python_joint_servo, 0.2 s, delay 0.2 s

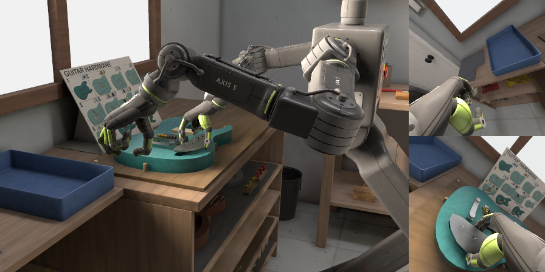R joints 78 -1 -95 98 42 -94 104, 426 114 73, 0 3 -100, 100 -7 0, 54, tips 15 12 125, 24 82 125, 7 81 125, -10 42 59, -22 40 54. L joints 129 108 -112 107 69 -74 22, 363 578 185, 0 0 -100, -92 -39 0, 11, tips 17 -28 106, 17 -65 108, 7 -44 74, -10 -40 66, -21 -39 59. Torso joints 374. Base. Camera -121 1306 496, 38 -88 -29, -92 -40 1
right.servo_j([1.369, -0.015, -1.653, 1.713, 0.727, -1.649, 1.817])
right.gripper.move(0.054)
right.move_thumb(0.015, 0.012, 0.125)
right.move_index(0.024, 0.082, 0.125)
right.move_middle(0.007, 0.081, 0.125)
right.move_ring(-0.010, 0.042, 0.059)
right.move_little(-0.022, 0.040, 0.054)
left.servo_j([2.259, 1.890, -1.962, 1.861, 1.203, -1.286, 0.388])
left.gripper.move(0.011)
left.move_thumb(0.017, -0.028, 0.106)
left.move_index(0.017, -0.065, 0.108)
left.move_middle(0.007, -0.044, 0.074)
left.move_ring(-0.010, -0.040, 0.066)
left.move_little(-0.021, -0.039, 0.059)
torso.move(0.374)
base.move(0.000, 0.000, 0.000)

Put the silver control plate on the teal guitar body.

right.servo_j([1.364, -0.016, -1.657, 1.712, 0.722, -1.647, 1.819])
right.gripper.move(0.040)
right.move_thumb(0.016, 0.018, 0.124)
right.move_index(0.023, 0.079, 0.125)
right.move_middle(0.006, 0.080, 0.125)
right.move_ring(-0.010, 0.041, 0.060)
right.move_little(-0.021, 0.040, 0.054)
left.move_little(-0.022, -0.039, 0.059)
